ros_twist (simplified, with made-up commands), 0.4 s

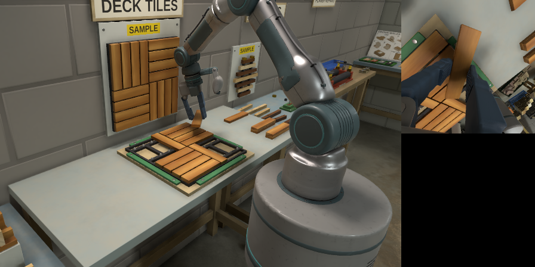R 564 -169 97, -24 -16 -96, -79 -54 29, 34. Base. Camera -194 740 582, 58 -69 -43, -75 -66 5

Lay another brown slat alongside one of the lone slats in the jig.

twist: {linear: {x: 0.002, y: 0.146, z: 0.009}, angular: {x: -0.03, y: 0.02, z: 0.71}}
gripper: {position: 0.028}
cmd_vel: {linear: {x: 0.000, y: 0.000}, angular: {z: 0.000}}
